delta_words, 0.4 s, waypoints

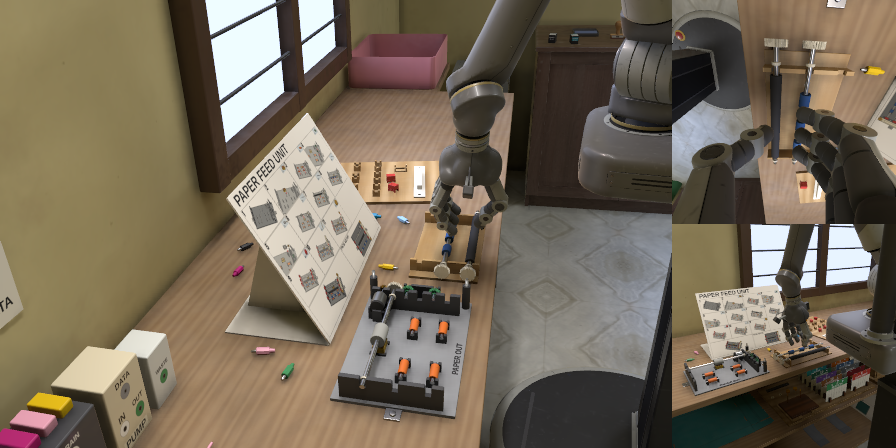R 224 593 1135, 3 97 24, -96 -4 26, 28, tips 0 -26 176, 30 24 178, 0 25 178, -30 24 178. Base. Camera 686, -3 46 89, 100 6 0

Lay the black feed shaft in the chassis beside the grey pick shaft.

R right 21 down 14 away 32 tipaway 2t500499500i500499500m500500500r500501500 B500500500
